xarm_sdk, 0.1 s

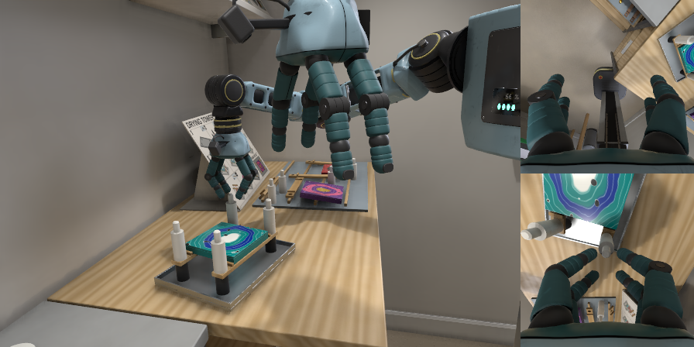R 477 -408 128, 1 0 -100, 81 -59 1, 25, tips 19 -21 131, 19 21 131, -19 20 131, -19 -20 131. L 498 40 303, 0 0 -100, 0 -100 0, 112, tips 19 66 131, 19 -66 131, -19 -66 131, -19 66 131. Base. Camera 667 341 372, -31 -91 -26, -94 34 -6
right.set_servo_cartesian([477.0, -408.3, 128.2, 179.6, -0.2, 54.2])
right.set_gripper_position(193)
right.move_thumb(18.5, -20.8, 131.1)
right.move_index(18.6, 20.7, 130.8)
right.move_middle(-18.6, 20.4, 130.6)
right.move_ring(-18.6, -20.5, 130.9)
left.set_servo_cartesian([497.7, 40.0, 302.5, -179.9, 0.1, 0.0])
left.set_gripper_position(850)
left.move_thumb(18.6, 66.1, 131.0)
left.move_index(18.6, -66.1, 131.0)
left.move_middle(-18.6, -66.1, 131.0)
left.move_ring(-18.6, 66.1, 131.0)
base.move(0.0, 0.0, 0.0)

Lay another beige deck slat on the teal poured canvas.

right.set_servo_cartesian([460.7, -424.1, 160.2, 179.6, -0.2, 54.2])
right.set_gripper_position(194)
right.move_thumb(18.5, -21.5, 131.1)
right.move_index(18.6, 21.2, 130.8)
right.move_middle(-18.6, 20.7, 130.5)
right.move_ring(-18.6, -21.0, 131.2)
left.set_servo_cartesian([497.8, 40.2, 302.5, -179.8, 0.2, 0.0])
